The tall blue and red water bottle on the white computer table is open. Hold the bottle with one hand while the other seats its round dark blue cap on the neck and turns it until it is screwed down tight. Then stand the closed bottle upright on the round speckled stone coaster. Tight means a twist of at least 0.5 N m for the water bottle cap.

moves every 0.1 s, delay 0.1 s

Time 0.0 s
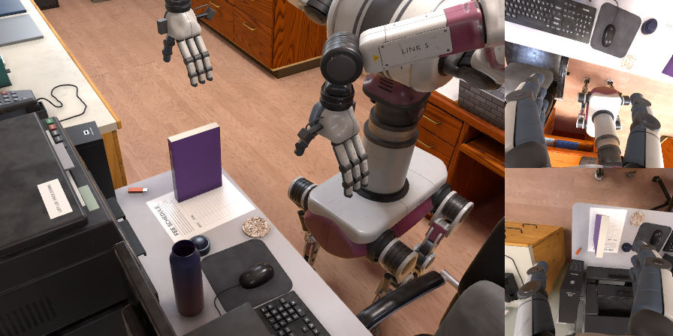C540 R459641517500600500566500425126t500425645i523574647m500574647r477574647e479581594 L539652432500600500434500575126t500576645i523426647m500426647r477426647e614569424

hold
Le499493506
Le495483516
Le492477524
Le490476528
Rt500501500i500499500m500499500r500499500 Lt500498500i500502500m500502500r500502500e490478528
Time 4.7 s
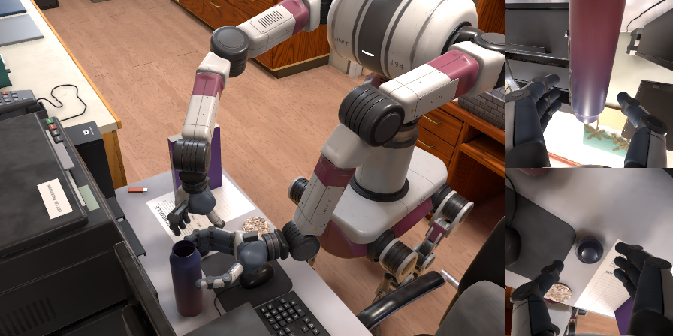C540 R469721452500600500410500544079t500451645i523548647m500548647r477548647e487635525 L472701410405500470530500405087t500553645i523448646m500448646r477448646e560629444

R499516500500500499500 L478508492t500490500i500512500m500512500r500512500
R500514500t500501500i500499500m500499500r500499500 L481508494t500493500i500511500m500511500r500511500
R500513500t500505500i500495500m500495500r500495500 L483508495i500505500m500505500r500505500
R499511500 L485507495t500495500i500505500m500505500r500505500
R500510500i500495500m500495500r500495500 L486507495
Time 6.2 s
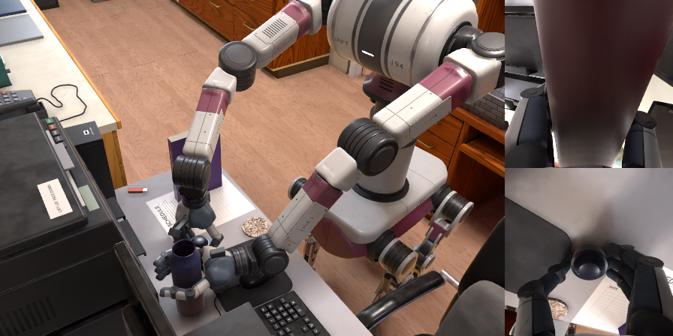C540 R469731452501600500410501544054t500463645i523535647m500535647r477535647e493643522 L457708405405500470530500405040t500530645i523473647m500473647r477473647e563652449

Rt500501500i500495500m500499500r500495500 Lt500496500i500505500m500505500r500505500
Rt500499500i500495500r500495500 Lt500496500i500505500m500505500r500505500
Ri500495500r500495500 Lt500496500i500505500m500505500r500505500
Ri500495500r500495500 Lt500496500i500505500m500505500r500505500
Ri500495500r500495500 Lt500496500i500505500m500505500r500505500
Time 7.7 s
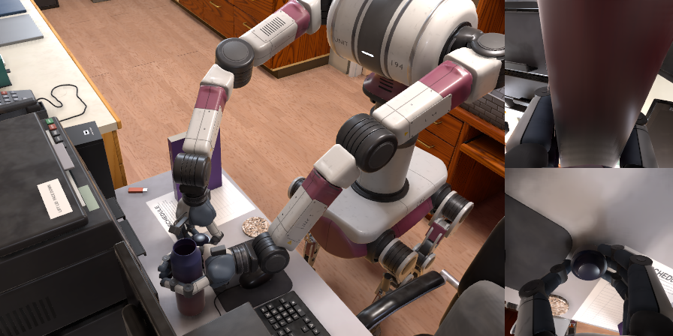C540 R469728453501600500410500544048t500467644i523522646m500532646r477524646e491641523 L457705406405500470530500405001t500512640i523493642m500493642r477493642e562649449

R504475506 L502473507
R504480505500500500500 L501479505e496471495
R503489503 L501488503
R501495501
hold
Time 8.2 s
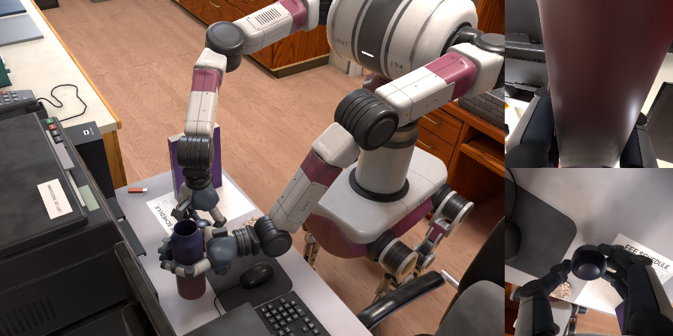C540 R471719455500600500410500544048t500467644i523522646m500532646r477524646e484633528 L458695408405500470530500405002t500512640i523493642m500493642r477493642e558633447

hold
hold
R500499500500498500500
R499492502500490500500 L500499500
R497481505500482500500 L500499501
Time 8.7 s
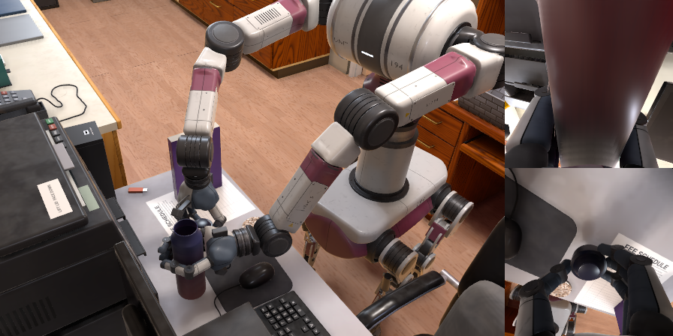C540 R471718455500600500409500541048t500467644i523522646m500532646r477524646e484633528 L458695408405499470530500405002t500512640i523493642m500493642r477493642e558633447

R495467509500477500500 L502499507500502499500
R494456513500476500500 L506499516501505499500
R492449515501476500500 L510499528501509499500
R492447515501477500500 L514500537500512499500e500484498
R492446515501477499500 L516501544500513499500e501485495
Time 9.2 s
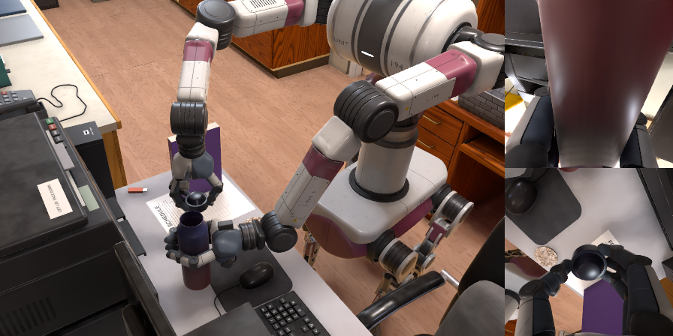C540 R468698461500600500400500501048t500467644i523521646m500532646r477523646e478622536 L461695417402500479521500402002t500512640i523493642m500493642r477493642e558629447

R493445515501477499500 L517500547500515500500e500487498
R498447510501476500500 L517502549500516500500e499490501
R506451502501476500500 L516503549500516499500e501494496
R520465490501476500500 L516505546500515499500e501498496
R530481479501477500500 L514506541500513500500
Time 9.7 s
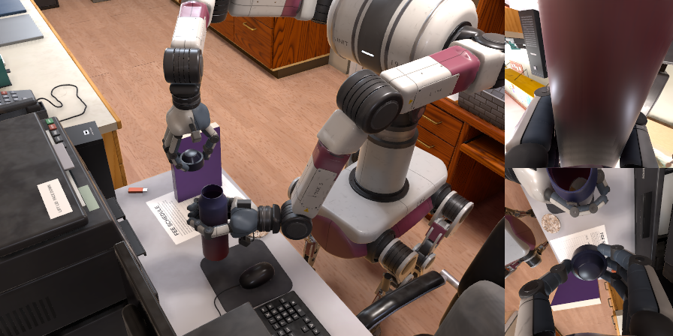C540 R468670465500600501409500459048t500467644i523521646m500532646r477523646e476607544 L470696442400501504496500400002t500512640i523493642m500493642r477493642e558623446

R535494474501477499500 L511505532500510500500
R534501474501477499500 L508503522500507500500
R527504479500477500500 L504501510500504499500
R519503485500479500500
R510501492500486499500
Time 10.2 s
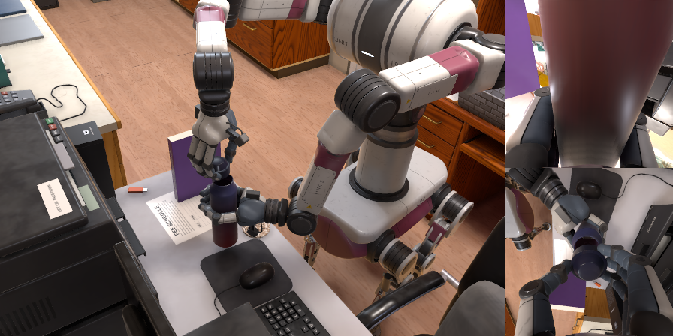C540 R484669453499600502434501425048t500467644i523521646m500532646r477523646e483606532 L474698454401501517483501401002t500512640i523493642m500493642r477493642e557623447

L500499500500501500500
hold
R500500500
hold
hold
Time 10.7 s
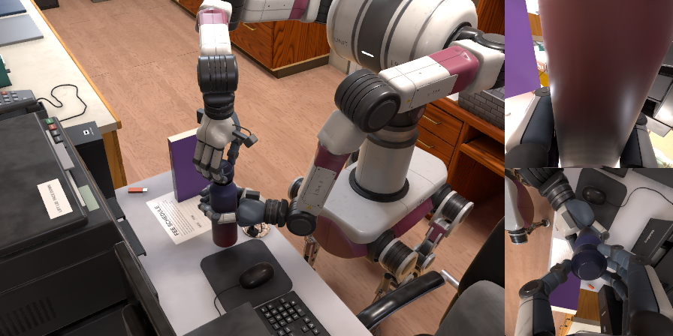C540 R485669451500600502440502420048t500467644i523521646m500532646r477523646e484607530 L474698454402500518482501402002t500512640i523493642m500493642r477493642e557623447

R500504501498500501500
R501508501496500502500
R501509501496500501500
R501508501
R500507501
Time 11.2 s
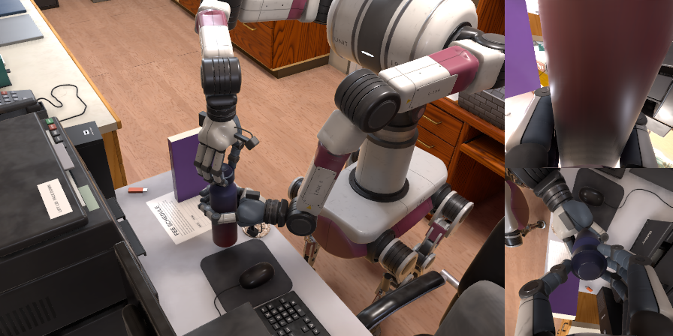C540 R485672452499600498440497420048t500467644i523521646m500532646r477523646e483607532 L474698454402500518482501402002t500512640i523493642m500493642r477493642e557623447

R500507500
R500506500
R500506500
hold
hold
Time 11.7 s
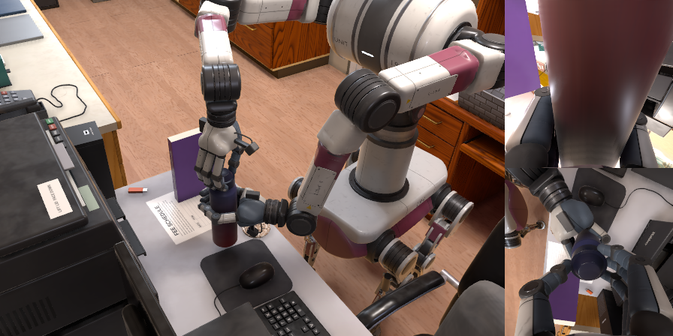C540 R485675452499600498440497420048t500467644i523521646m500532646r477523646e482609532 L474698454402500518482501402002t500512640i523493642m500493642r477493642e557623447

hold
R501503500
R501506500500502500500
R501505500500512500500
R501502500500525500500
